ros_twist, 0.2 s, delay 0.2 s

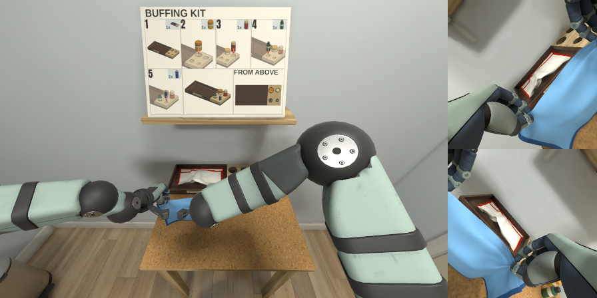R 453 47 143, 14 4 -99, 99 0 14, 0, tips 15 36 102, 18 52 104, 3 39 106, -11 41 103. L 452 216 141, 13 -6 -99, -99 1 -13, 0, tips 14 -37 103, 18 -49 105, 4 -45 105, -10 -43 102. Base. Head 0 38. Camera 140 2 631, 79 0 -62, 0 -100 0

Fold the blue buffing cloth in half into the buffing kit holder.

right_twist: {linear: {x: 0.000, y: 0.000, z: 0.000}, angular: {x: 0.00, y: 0.00, z: 0.00}}
right_gripper: {position: 0.000}
right_thumb: {thumb_x: 0.000, thumb_y: 0.000, thumb_z: 0.000}
right_index: {index_x: 0.000, index_y: 0.000, index_z: 0.000}
right_middle: {middle_x: 0.000, middle_y: 0.000, middle_z: 0.000}
right_ring: {ring_x: 0.000, ring_y: 0.000, ring_z: 0.000}
left_twist: {linear: {x: 0.000, y: 0.000, z: 0.000}, angular: {x: 0.00, y: 0.00, z: 0.00}}
left_gripper: {position: 0.000}
left_thumb: {thumb_x: 0.000, thumb_y: 0.000, thumb_z: 0.000}
left_index: {index_x: 0.000, index_y: 0.000, index_z: 0.000}
left_middle: {middle_x: 0.000, middle_y: 0.000, middle_z: 0.000}
left_ring: {ring_x: 0.000, ring_y: 0.000, ring_z: 0.000}
cmd_vel: {linear: {x: 0.000, y: 0.000}, angular: {z: 0.00}}
head: {pan: 0.00, tilt: 0.00}
